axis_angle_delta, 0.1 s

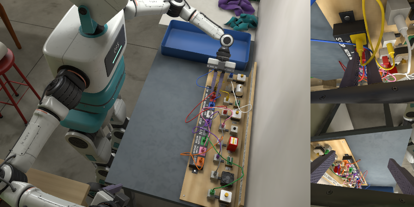R 354 -459 221, 19 54 -82, -94 34 0, 128. L 550 179 58, -1 -71 -70, 100 -2 0, 15. Base. Camera 484 -726 1124, -15 58 -80, 97 26 1

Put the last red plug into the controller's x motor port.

right position: 0.0 0.0 0.0; gripper: 12.8
left position: -0.1 0.0 -0.1; rotation: 0.46 0.84 -0.31 0.4; gripper: 3.0
base: 0.0 0.0 0.0
